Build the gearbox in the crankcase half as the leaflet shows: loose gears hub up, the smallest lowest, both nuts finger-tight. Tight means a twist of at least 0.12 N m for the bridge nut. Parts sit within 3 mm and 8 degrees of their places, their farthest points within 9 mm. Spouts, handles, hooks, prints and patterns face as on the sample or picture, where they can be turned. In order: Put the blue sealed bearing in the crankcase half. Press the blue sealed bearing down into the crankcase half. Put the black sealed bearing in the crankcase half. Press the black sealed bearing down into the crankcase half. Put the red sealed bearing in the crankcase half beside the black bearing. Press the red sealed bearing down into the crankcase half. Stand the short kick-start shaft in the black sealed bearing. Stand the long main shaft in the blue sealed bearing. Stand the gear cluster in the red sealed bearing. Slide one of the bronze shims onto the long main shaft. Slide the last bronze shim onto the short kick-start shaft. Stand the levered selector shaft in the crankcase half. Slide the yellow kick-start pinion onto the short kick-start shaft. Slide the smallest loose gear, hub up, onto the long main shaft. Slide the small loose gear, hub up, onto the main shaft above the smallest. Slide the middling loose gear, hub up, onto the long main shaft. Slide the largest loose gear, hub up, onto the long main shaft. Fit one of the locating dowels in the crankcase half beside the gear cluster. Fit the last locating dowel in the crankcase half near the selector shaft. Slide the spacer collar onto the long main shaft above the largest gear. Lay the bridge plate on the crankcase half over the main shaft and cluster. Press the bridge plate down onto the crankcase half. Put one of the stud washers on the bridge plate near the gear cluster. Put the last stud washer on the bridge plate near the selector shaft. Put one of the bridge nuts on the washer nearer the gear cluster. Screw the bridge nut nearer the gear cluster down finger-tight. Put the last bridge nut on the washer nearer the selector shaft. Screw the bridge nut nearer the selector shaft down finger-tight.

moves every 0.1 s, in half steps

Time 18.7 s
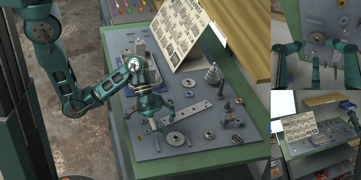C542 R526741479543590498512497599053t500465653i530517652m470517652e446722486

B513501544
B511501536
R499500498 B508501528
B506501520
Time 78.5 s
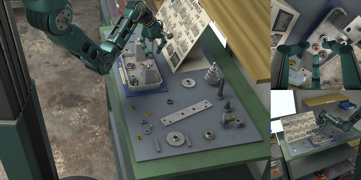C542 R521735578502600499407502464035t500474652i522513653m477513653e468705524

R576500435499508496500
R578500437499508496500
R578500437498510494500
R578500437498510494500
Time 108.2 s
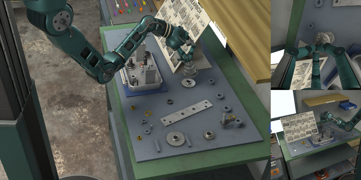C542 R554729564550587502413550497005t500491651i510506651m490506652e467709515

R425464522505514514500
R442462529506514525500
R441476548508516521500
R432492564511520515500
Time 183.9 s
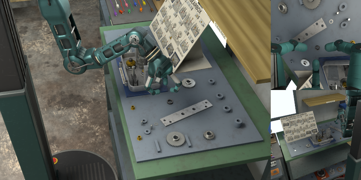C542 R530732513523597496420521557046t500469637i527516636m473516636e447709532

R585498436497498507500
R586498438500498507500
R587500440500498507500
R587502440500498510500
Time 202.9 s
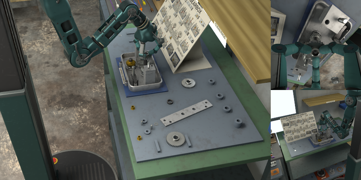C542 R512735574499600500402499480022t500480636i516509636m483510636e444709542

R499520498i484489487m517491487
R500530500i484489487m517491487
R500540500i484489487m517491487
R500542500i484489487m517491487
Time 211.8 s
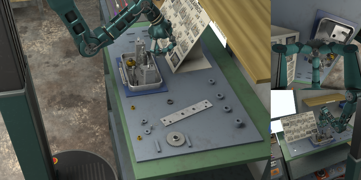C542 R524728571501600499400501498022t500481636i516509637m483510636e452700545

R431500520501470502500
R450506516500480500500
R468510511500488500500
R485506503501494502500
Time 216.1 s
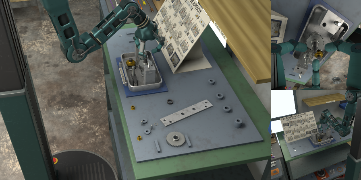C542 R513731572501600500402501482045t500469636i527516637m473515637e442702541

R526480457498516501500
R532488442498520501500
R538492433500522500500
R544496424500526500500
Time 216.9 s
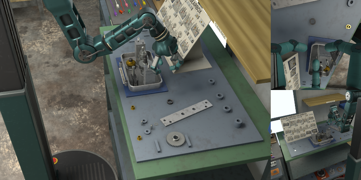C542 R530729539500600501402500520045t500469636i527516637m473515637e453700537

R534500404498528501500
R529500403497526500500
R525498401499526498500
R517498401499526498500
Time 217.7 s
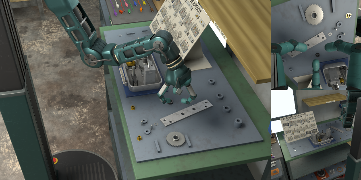C542 R538730495500600500417499556045t500469636i527516637m473515637e464696524

R501542413499520498500
R501564430497516500500
R500580448497512500500
R501582467499508498500
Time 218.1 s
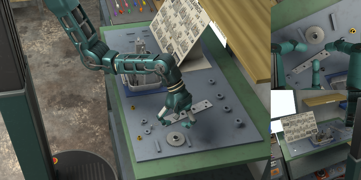C542 R538745480500600500424500565045t500469636i527516637m473515637e465694519

R500574483
R500558493
R499544498
R500524500
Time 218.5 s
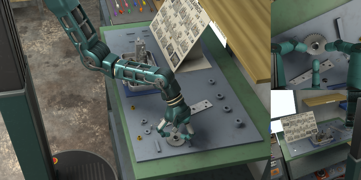C542 R538757479500600500424500566045t500469636i527516637m473515637e465694518

R501508502500502500500
hold
hold
R501514502i497498500m503499500
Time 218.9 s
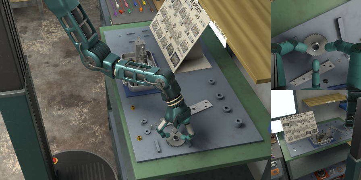C542 R538758479500600500425500566045t500469636i527516637m473515637e465694518

R501526502500498500500t500503501i495497500m504497500
R501526502
R500522500t500504500i495497500m504497500
R500514500t500505500i495497500m504497500
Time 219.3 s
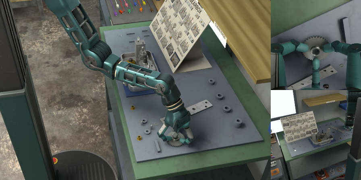C542 R538763479500600500424500566035t500473637i521512637m478513637e466693518

R500508500i495497500m504497500
Rt500504500i495497500m505497500
Rt500504500i495497500m505497500
Rt500504500i499500500m502499500
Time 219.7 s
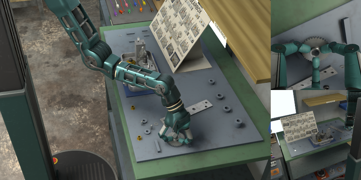C542 R539764479500600500424500566025t500478637i517510637m482510637e466693518

Rt500504499i500500499m500500499
Rt500501498i496497497m504498497
Rt500505496i488493493m511494493
Rt500509493i483490487m517490488
Rt500511493i482490487m518490487
R500496500
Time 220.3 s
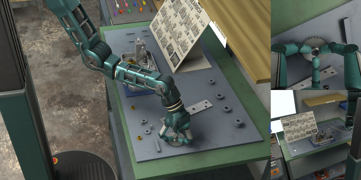C542 R538764479500600500424500566022t500480635i516509636m483510636e466693518

R498480501
R498460501
R499438506
R497420512500498500500
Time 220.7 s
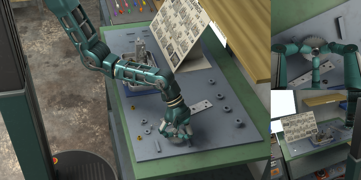C542 R538758479500600500425500566022t500480636i516509637m483510636e465694519

R493406527500494500500
R487400547500490500500
R482406570500486500500
R476418589501482502500
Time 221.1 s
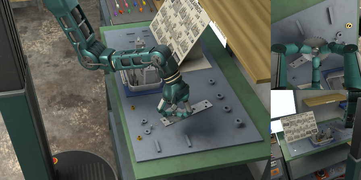C542 R536738487501600499421501561022t500480636i516509637m483510636e461696523

R470436605501478502500
R467454615501474502500
R467470622501470502500
R466482623501466502500
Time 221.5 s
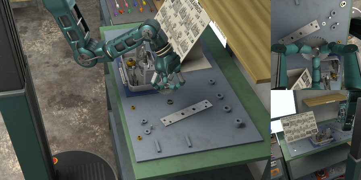C542 R529725514501600499410501544022t500480636i516509637m483510636e455699530

R466492623501464502500
R466498623501464502500
R464502625501462502500
R464502625503462500500
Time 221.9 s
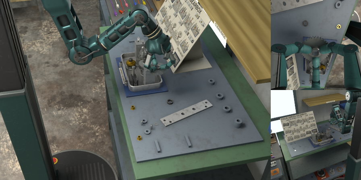C542 R521724540500600499402500518022t500480636i516509637m483510636e448701537

R466504623503464500500
R467508618500468500500
R471512603500478500500
R478514585503486500500
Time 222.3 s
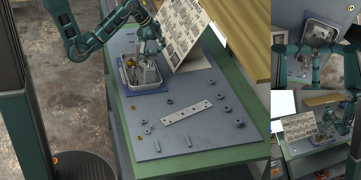C542 R514726565500600499400500495022t500480636i516509637m483510636e444702541

R486520559503490500500
R490522534
R493514515
R498504504
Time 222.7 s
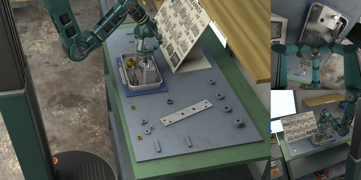C542 R512730574500600499400500491022t500480636i516509637m483510636e443702542

hold
hold
R498502501
R498504501
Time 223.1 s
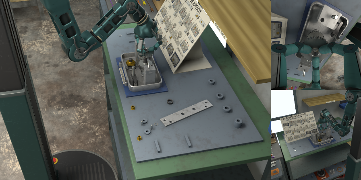C542 R511730574500600500400500491022t500480636i516509637m483510636e443702542

R498508501
R498512501i482491486
R500520500
R499524498
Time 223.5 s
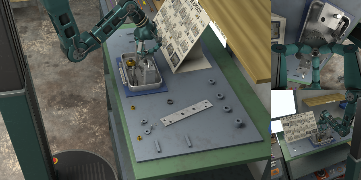C542 R511734575500600500400500491022t500480636i516509637m483510636e442702542

R499520498
R500516500
R500522500
R500528500
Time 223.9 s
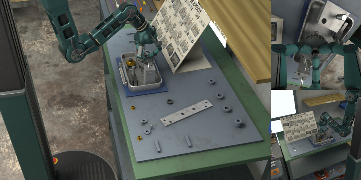C542 R511739574500600500400500491022t500480636i516509637m483510636e440702541

R499520498
R499508498
hold
hold
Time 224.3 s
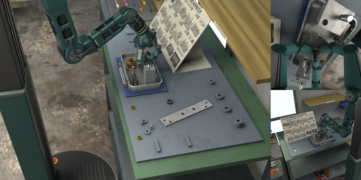C542 R511742574500600500400500491022t500480636i516509637m483510636e439703540

hold
R500500500t500505497i490495493m510495494
Rt500500501i499500500m501500500
R500502500t500499500i501500500m499500500
Rt500498500i502501500m498501500
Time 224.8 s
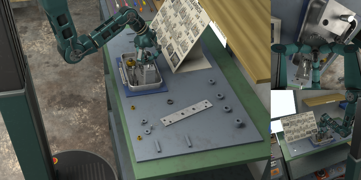C542 R511742574500600500400500491024t500479636i517510637m482510637e439703540

Rt500497500i502501500m498501500
hold
Rt500499500m499501500
Ri502501500
R500498500t500501500
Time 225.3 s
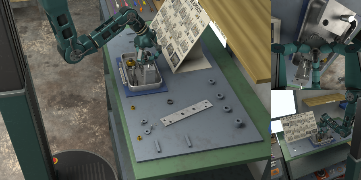C542 R511742574500600500400500491028t500477636i518511637m481511637e439703540

R498484501i502501499
R500468500
R500462500
R499464498
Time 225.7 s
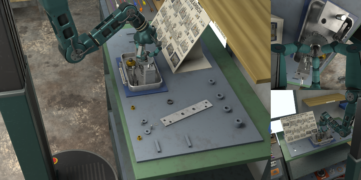C542 R511738574500600500400500491029t500477636i520511636m481511637e440702541

R490470493500502500500
R481478484500506500500
R473490480498510501500
R470498475498514501500
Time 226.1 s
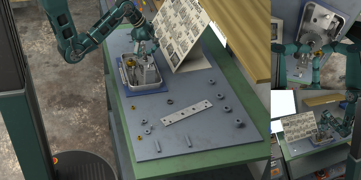C542 R508732571500600500400500495029t500477636i520512636m481511637e439703540

R463502470500516500500
R457506464500520500500
R448512451501530502500
R445518434501540502500
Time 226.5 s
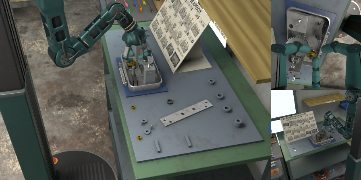C542 R498733563500600500401500512029t500477636i520512636m481511637e429703534

R458526412500550500500
R477534396498558501500
R499536392498564501500
R518538391497566500500
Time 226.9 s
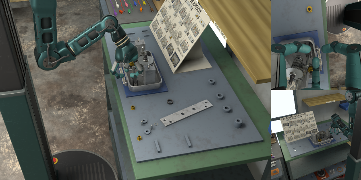C542 R492740542500600501415499552029t500477636i520512636m480511637e418702530

R530540392497564500500
R538540391498562501500
R540536395498558501500
R539534400497550500500
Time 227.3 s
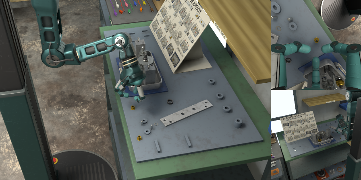C542 R499749518499600501448499585029t500477636i520512636m480511637e425703534

R536530413497540500500
R531526426497530500500
R525520442497520500500
R517514458499512498500
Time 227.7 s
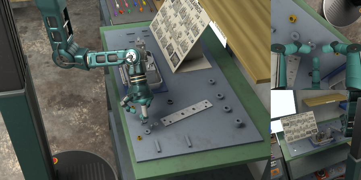C542 R506755502500600500470499595029t500477636i520512636m480511637e436703533

R509506479
hold
R500500500
R498500501
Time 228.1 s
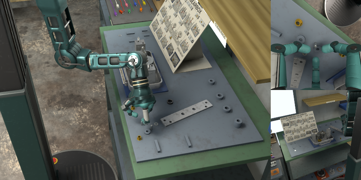C542 R507755499500600500472500596029t500477636i520512636m480511637e438703532

hold
hold
R502514499500502500500t500505500i496498500m505497499
R503526498
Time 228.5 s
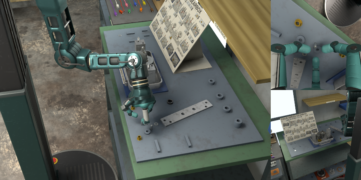C542 R507756499500600500472500596029t500478636i520512636m481511637e438703532

R502528499i496498500m505497500
R500522500t500503500i496498500m504498500
R500514500t500503500i496498500m504498500
R500508500t500503500i496498500m504497500
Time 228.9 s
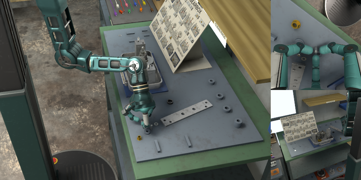C542 R507761499500600500473500596016t500484636i515509636m487508636e438703532

Rt500504500i496498500m504498500
Rt500504500i496498500m504498500
Rt500504500i496498500m504497500
Rt500504500i496497500m504497500
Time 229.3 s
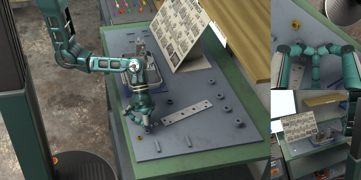C542 R507762499500600500473500596006t500488636i511506637m491505637e438703532

Rt500504500i496497500m504497500
Rt500503498i495497496m505497496
Rt500510491i486492486m514492486
Rt500516484i478488476m521488475
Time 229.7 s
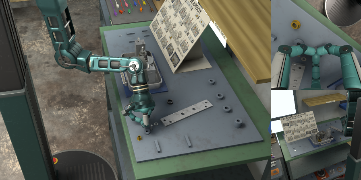C542 R507762499500600500473500596003t500490637i509505637m493504637e438703532

Rt500518483i477487475m523487474
Rt500518484i477487476m522487476
R500490500
R498472501499498498500
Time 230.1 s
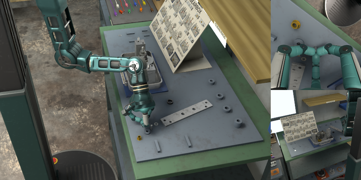C542 R507761499500600500473500596002t500490636i509505636m493504636e438703532

R499450506496496495500
R497432512495492494500
R493420527497490492500
R487418547498488494500
